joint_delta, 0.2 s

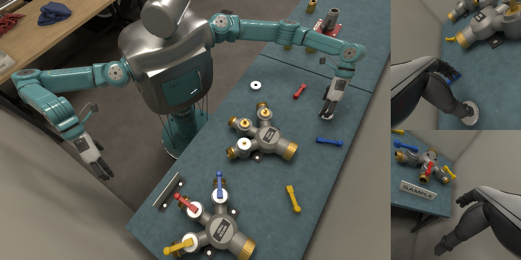R joints 62 110 -29 129 -83 66 -150, 403 -411 242, 0 0 -100, 100 0 0, 96, tips 15 -12 123, 21 106 124, 4 106 125. L joints 77 63 -49 62 102 -78 -56, 575 474 98, 0 0 -100, -67 74 0, 77, tips 15 -1 124, 24 -92 126, 6 -92 125. Torso joints 208. Base. Camera 821 -185 878, -49 14 -86, 47 87 -12

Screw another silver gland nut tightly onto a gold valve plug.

R500500499500500500499500t500500500 L487490501437470552527500t500500500i500500500m500500500 B500500500
